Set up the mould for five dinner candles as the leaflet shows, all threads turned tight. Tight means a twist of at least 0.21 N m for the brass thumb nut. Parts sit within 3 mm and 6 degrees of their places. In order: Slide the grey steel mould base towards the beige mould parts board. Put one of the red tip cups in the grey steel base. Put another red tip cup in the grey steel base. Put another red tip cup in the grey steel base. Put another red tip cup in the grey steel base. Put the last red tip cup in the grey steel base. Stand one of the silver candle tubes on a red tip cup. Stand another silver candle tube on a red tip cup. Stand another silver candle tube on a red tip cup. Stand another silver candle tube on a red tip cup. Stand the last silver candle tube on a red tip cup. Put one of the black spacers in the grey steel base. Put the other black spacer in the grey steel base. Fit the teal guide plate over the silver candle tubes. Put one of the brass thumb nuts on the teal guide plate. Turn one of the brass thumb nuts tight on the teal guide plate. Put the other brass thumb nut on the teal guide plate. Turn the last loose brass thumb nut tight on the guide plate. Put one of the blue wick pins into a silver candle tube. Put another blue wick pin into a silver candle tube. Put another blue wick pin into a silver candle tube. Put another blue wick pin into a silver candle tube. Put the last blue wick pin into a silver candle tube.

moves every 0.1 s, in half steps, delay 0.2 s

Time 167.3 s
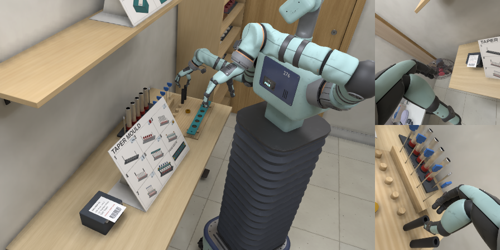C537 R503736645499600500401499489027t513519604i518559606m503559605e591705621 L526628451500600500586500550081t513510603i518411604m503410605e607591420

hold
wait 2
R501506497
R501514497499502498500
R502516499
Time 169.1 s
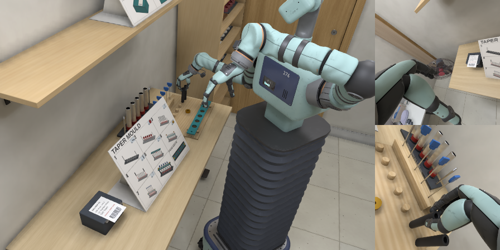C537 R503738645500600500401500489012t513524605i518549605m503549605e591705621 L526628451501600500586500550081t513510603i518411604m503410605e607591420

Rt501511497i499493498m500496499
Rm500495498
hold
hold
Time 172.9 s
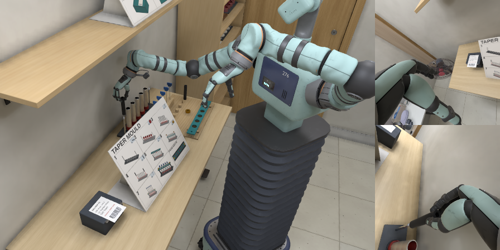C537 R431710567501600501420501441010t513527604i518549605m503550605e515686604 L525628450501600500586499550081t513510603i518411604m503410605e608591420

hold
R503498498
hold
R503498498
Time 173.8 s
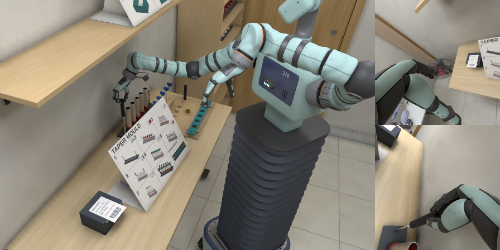C537 R431711566500600500420500441010t513527604i518549605m503550605e515686604 L526628450501600500586500550081t513510603i518411604m503410605e608591420

hold
R504496500
R504500500
R504504500
R504508500
R504514500
R502522499498500501500
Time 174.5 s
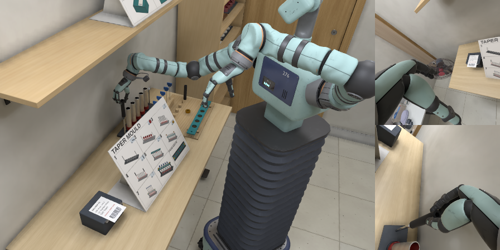C537 R431713567500600501420501441010t513527604i518549605m503550605e516687604 L526628450501600500586499550081t513510603i518411604m503410605e608591420

R502532499
R502544499500500500500
R504558500
R504562500
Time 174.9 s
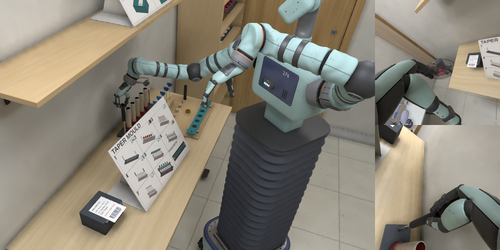C537 R431721567500600500420500440010t513527604i518549605m503550605e517689602 L526628450501600500586500550081t513510603i518411604m503410605e608591420

R502560499
R502552499
R503542501
R503530498
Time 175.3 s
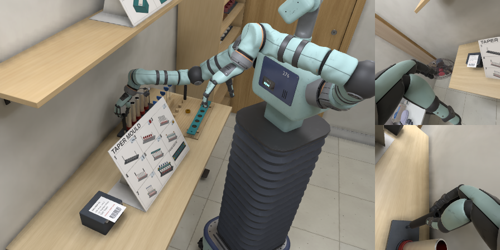C537 R431735567501600500420500440010t513527604i518549605m503550605e519692600 L526628450501600500586500550081t513510603i518411604m503410605e608591420

R503518498
R502510499
R503504501
hold
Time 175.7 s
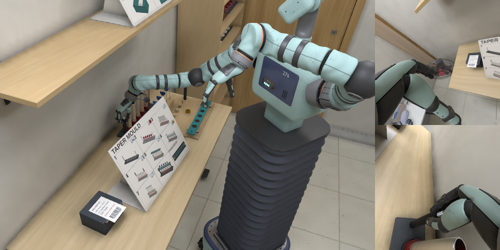C537 R431741567500600500420500440010t513527604i518549605m503550605e519693598 L526628450501600500586500550081t513510603i518411604m503410605e608591420

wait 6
Rt501506498i500497499m500498499
Rt500501500i500499500m500499500
Rt500499500i500501500m500501500
Rt500498500i500502500m500502500
Rt500498500i500502500m500503500
Rt500497500i500503500m500503500
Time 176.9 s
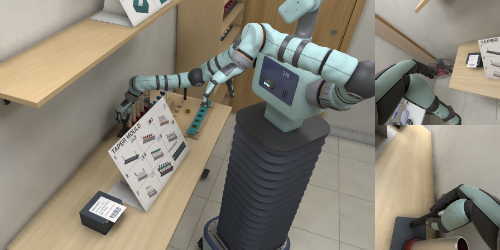C537 R431741567500600500420500440014t513525604i518551605m503551605e519693598 L526628450501600500586500550081t513510603i518411604m503410605e608591420

Rt500495500i500506500m500506500
Rt500497500i500506500
Rt500498500
hold
R503486501t500499500i500502500m501502500
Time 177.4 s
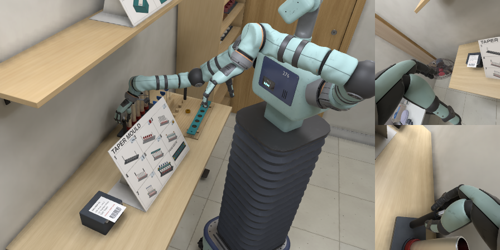C537 R431741567500600500420500440023t513521604i518557605m503557605e519693598 L526628450501600500586499550081t513510603i518411604m503410605e608591420

R503470501
R504450500t500499500
R508432502
R520426511500508500500e509500523
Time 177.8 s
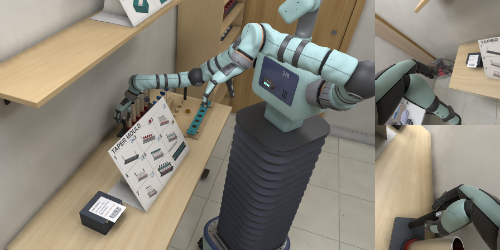C537 R431737567500600500420500440026t513520604i518559605m504559605e519693600 L526628450501600500586499550081t513510603i518411604m503410605e608591420

R542432524500518500500
R563446537500526500500
R578460549499532498500
R583472558499534498500
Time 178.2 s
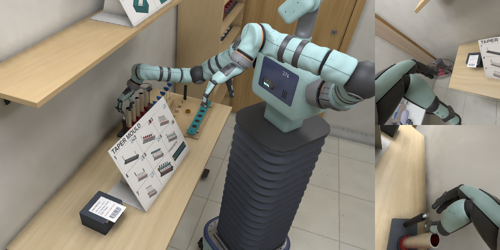C537 R437723571500600500414500448027t513520604i518559605m504559605e526694609 L525628450501600500586499550081t513510603i518411604m503410605e608591420

R585484562500532500500e575520549
R584490564500528500500e579518544
R582494565499524498500e581512543
R581498566499518498500e583506542
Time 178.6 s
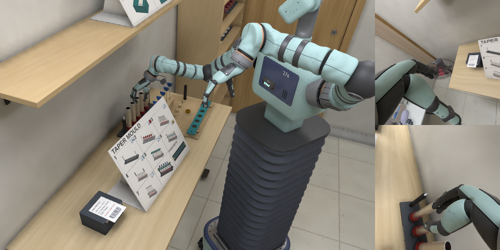C537 R455717584499600500404499471027t513520604i518559605m504559605e543699621 L526628451501600500586499550081t513510603i518411604m503410605e608591420

R578502570501512497500e586500540
R577502576502506499500e588494539
R575502577e591488537
R573506578499496498500e590484531
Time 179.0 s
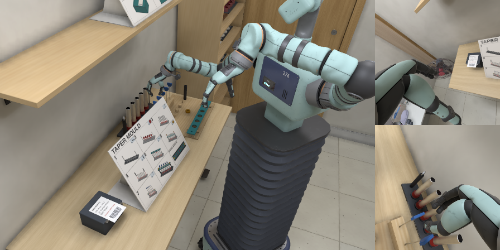C537 R472717599499600499402499483027t513520604i518559605m504559605e562699630 L526628450501600500586499550081t513510603i518411604m503410605e607591420

R570504580501490497500e585478527
R566506582502488499500
R562508582500488500500
R559510584500490500500
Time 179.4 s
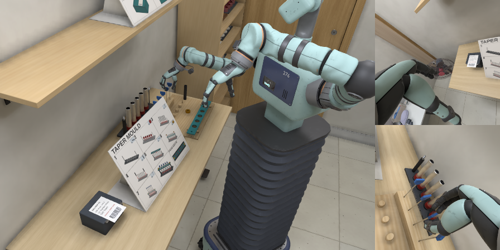C537 R490719619500600500403500477027t513520604i518559605m504559605e581695636 L526628451501600500586500550081t513510603i518411604m503410605e607591420

R555512586502494499500e555482503
R549516587e543490498
R543522589e531492498
R534534582e516500495
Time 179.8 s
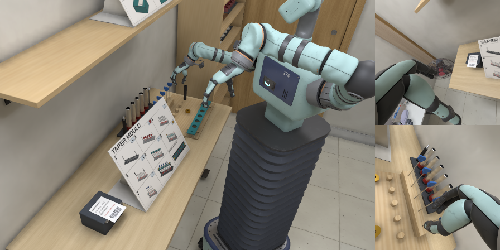C537 R501722639500600499404499472027t513520604i518559605m504559605e594690637 L526628451500600500586500550081t513510603i518411604m503410605e607591420

R525546571
R515550549
R507546524
R502532508
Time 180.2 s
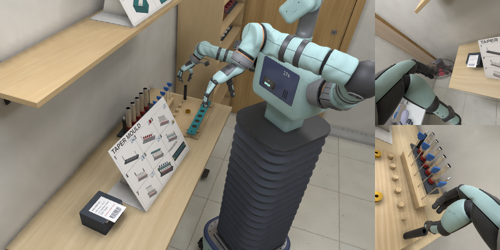C537 R507731654500600499404499472027t513520604i518559605m504559605e595691636 L526628451500600500586500550081t513510603i518411604m503410605e607591420

hold
hold
hold
hold
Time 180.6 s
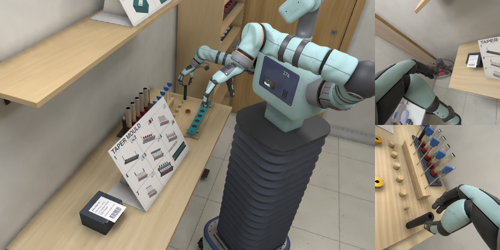C537 R507737656500600500404500472027t513520604i518559605m504559605e595693635 L526628451500600500586500550081t513510603i518411604m503410605e607591420

hold
R501498497
R499498498
R499496498
hold
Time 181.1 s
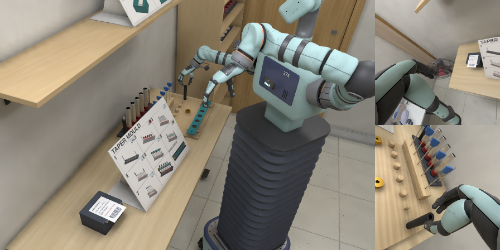C537 R507737656500600500404500472027t513520604i518559605m504559605e594693635 L526628451500600500586500550081t513510603i518411604m503410605e607591420

hold
R502504499
R502514499
R501516497
R501514497t500503500i500497500m500498500
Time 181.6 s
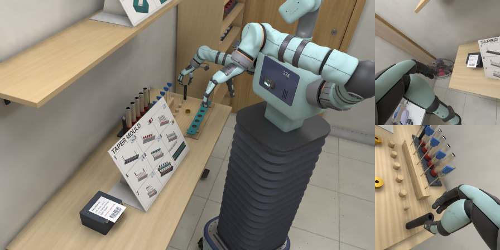C537 R507738656500600500404500472027t513520604i518559605m504559605e594694634 L526628451500600500586500550081t513510603i518411604m503410605e607591420

R502508499t500505500i500495500m500495500
R502504499
Rt500504500i500495500m500495500
Rt500504500i500495500m500495500
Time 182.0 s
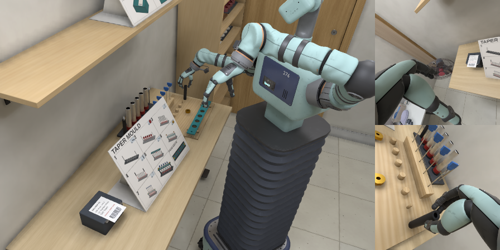C537 R507742656500600500404500472021t513523604i518556605m504556605e594695633 L526628451500600500586500550081t513510603i518411604m503410605e607591420

Rt500504500i500495500m500495500
R501494497t500504500i500495500m500495500
R501482497t500502500i500498500m499500500
R502468499t500507498i499496499m500499499
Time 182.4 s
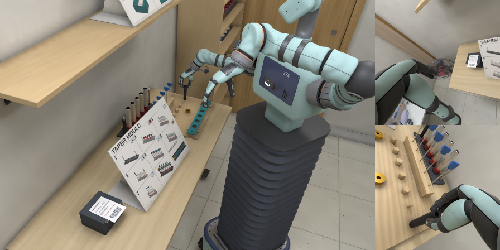C537 R507742656500600500404500472013t513526605i518551606m504551606e594695633 L526628451500600500586500550081t513510603i518411604m503410605e607591420

R502458499t501512496i499494497m500498498e506488510
R502454499t501513496i499493497m500496498
R502470499t501513496i500491497m500494498
Rt501512496
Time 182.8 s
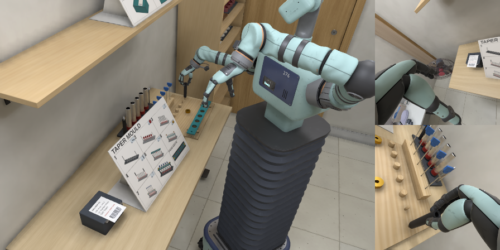C537 R507735656500600500404500472011t513528604i517550605m504551605e595692636 L526628451500600500586500550081t513510603i518411604m503410605e607591420

hold
R501496497
R499494498
R488480500
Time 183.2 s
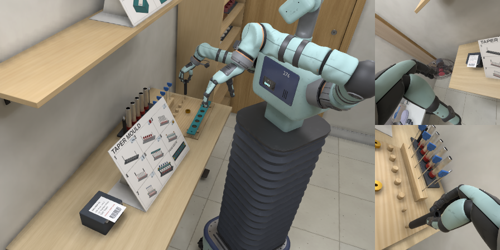C537 R507733656500600500404500472010t513528604i518549605m503551605e595692636 L526628451500600500586500550081t513510603i518411604m503410605e607591420

R473464502
R452452498
R437446491
R425446483500504500500e439484522
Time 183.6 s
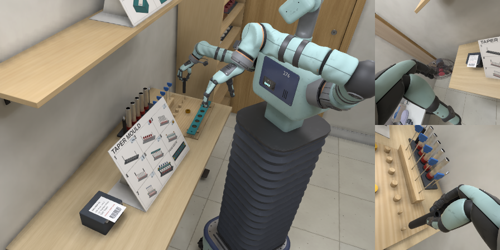C537 R501726656500600500404500472010t513528604i518549605m503551605e590688640 L526628451500600500586500550081t513510603i518411604m503410605e607591420

R420450478499510503500
R417456470499512503500
R419462464501512502500
R418468460499512503500
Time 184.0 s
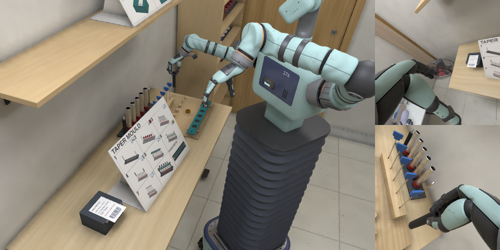C537 R485717652500600499403500477010t513528604i518549605m503551605e575685644 L526628451500600500586500550081t513510603i518411604m503410605e608591420

R419472457499510503500e423496492
R424478457501508502500
R431486457499508503500
R448492466499506503500
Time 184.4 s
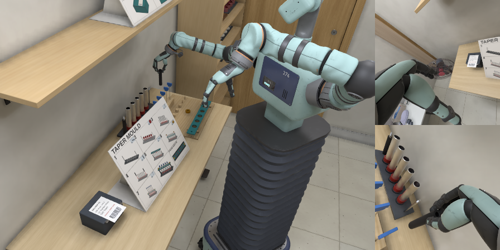C537 R464711642499600500401499485010t513528604i518549605m503551605e558682643 L526628451500600500586500550081t513510603i518411604m503410605e608591420

R467496475501504502500
R485496486
hold
hold
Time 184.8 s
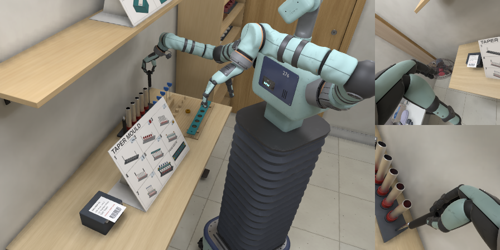C537 R455711637499600500401499489010t513528604i518549605m503551605e550682641 L525628450501600500586499550081t513510603i518411604m503410605e608591420

hold
hold
hold
R503498498
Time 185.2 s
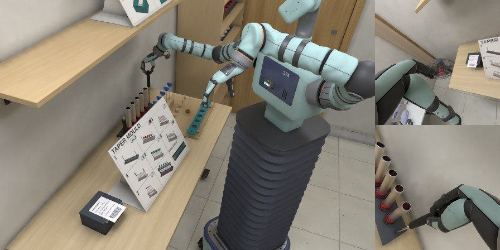C537 R455710637498600500401498489010t513528604i518549605m503551605e550682641 L526628451501600500586500550081t513510603i518411604m503410605e608591420

hold
R504496500
hold
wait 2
R503496498499500503500
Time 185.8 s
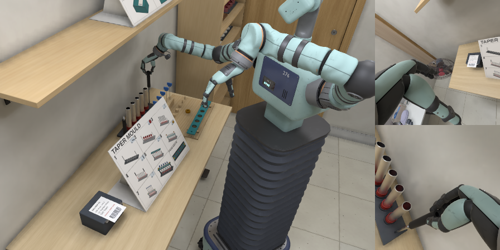C537 R456711637498600500401498489010t513528604i518549605m503551605e551682641 L526628451501600500586500550081t513510603i518411604m503410605e608591420

hold
R504500500501500502500
R504506500
R503510498
R502514499
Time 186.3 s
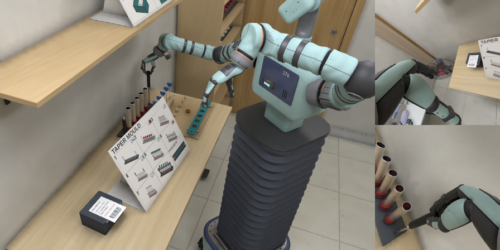C537 R456711637497600500401497489010t513528604i518549605m503551605e552683641 L526628451501600500586499550081t513510603i518411604m503410605e608591420

R502522499
R502530499
R503546501
R504558500
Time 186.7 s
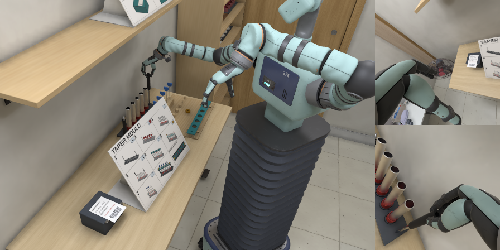C537 R456716636497600500401497489010t513528604i518549605m503551605e552686639 L526628451501600500586500550081t513510603i518411604m503410605e608591420

R503562498e504532475
R502560499
R502552499
R503542498
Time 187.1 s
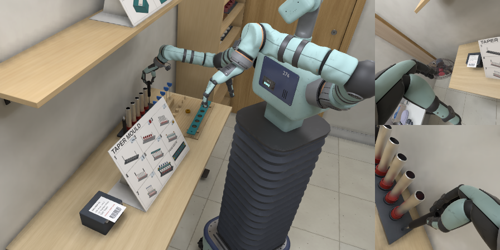C537 R456730637497600499401497489010t513528604i518549605m503551605e552692634 L526628451501600500586500550081t513510603i518411604m503410605e608591420

R504530500
R504520500
R502510499
R502504499
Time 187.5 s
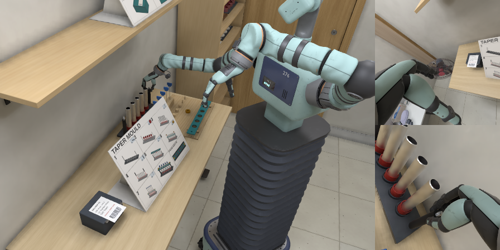C537 R456739637497600500401497489010t513528604i518549605m503551605e552694632 L526628451501600500586500550081t513510603i518411604m503410605e608591420

hold
hold
Rt501509497i499493497m501496498
Rt500503499i500498499m500499499
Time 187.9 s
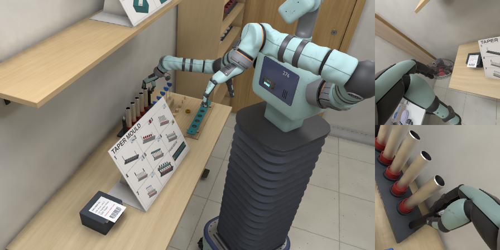C537 R456741636497600500401497489010t513528604i518549605m503551605e552695631 L526628450501600500586500550081t513510603i518411604m503410605e608591420

Rt500499500i500501500m500501500
Rt500499500i500502500m500502500
Rt500499500i500502500m500502500
Rt500498500i500502500m500502500
Rt500494500i500507500m500505500
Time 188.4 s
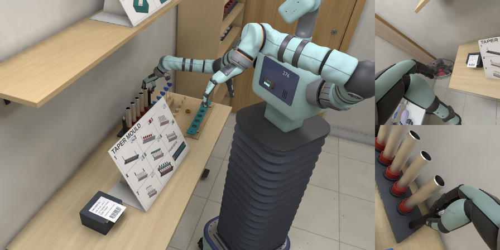C537 R456741636497600500401497489015t512525604i519552605m503553605e552695631 L526628451501600500586500550081t513510603i518411604m503410605e608591420

Rt500495500m500505500
hold
Ri499502500
R504494500
R504478500
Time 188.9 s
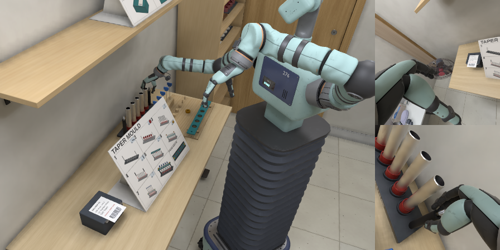C537 R456741636497600500401497489025t512521604i518558605m503558605e552695631 L526628451501600500586499550081t513510603i518411604m503410605e608591420

R503456501
R503432501500504500500
R504412500500508500500t500497500i500502500m500503500
R510396501500512500500t500492500i500508500m500508500e504472526
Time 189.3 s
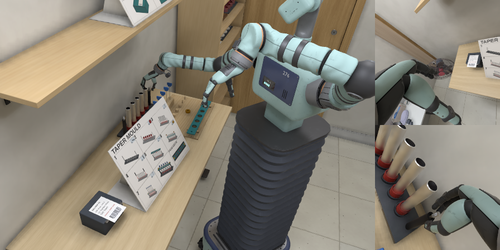C537 R456732637497600500401497490025t512521604i518558605m503558605e553692634 L526628451501600500586499550081t513510603i518411604m503410605e608591420

R516392504500516500500t500487500i500513500m500513500
R528394509499520498500t500488500m500511500
R541404511499520498500i500507500
R557430511500518500500
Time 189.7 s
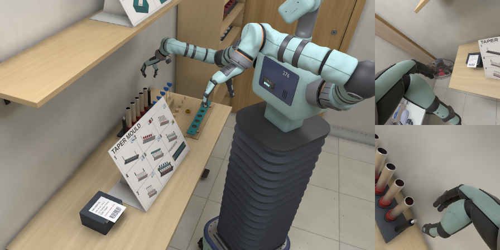C537 R459710638497600500400497502047t512510605i518569605m503569605e555684641 L526628450501600500586499550081t513510603i518411604m503410605e608591420

R573460510499516498500
R587496502499514498500e574510508
R596526494499516498500e588528492
R595546484499516498500e592536479
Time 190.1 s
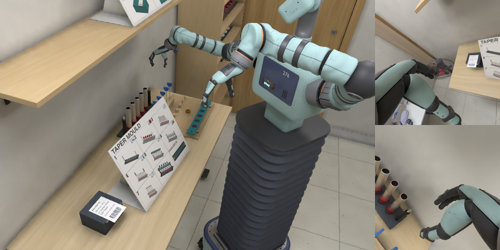C537 R477702640497600501401497517053t512506604i518572605m503572605e567681646 L526628451501600500586499550081t513510603i518411604m503410605e608591420

R588560476499514498500e588538469
R582568470499512498500e584540458
R578570466499510498500e581540448
R573570462498508497500e578536443
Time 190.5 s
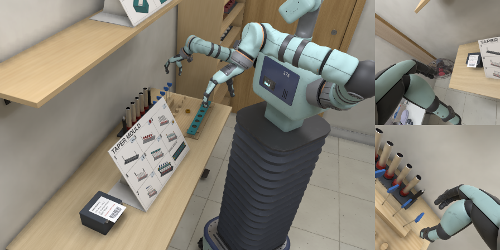C537 R494714635498600501404497526053t512506604i518572605m503572605e588690639 L526628451501600500586500550081t513510603i518411604m503410605e607591420

R570572457498506497500
R566572454501504497500
R564570451
R560572448499502498500e564494455
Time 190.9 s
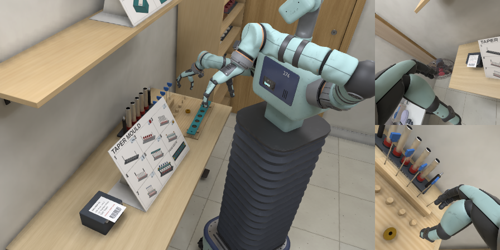C537 R509730627499600500405499531053t512506604i518572605m503572605e605697625 L526628451501600500586500550081t513510603i518411604m503410605e607591420

R557572448e555474486
R554570450e541470499
R546566452e526476505
R534554464e511486507
